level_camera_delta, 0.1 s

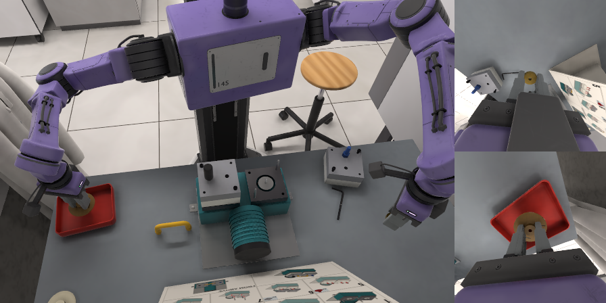R -395 744 371, 0 100 0, -99 0 15, 22. L 353 628 274, 0 100 0, -59 0 -81, 25. Base. Camera 807, -1 81 58, 100 1 0

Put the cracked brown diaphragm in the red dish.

R500519502500500500478 L500500500500500500475 B500500500
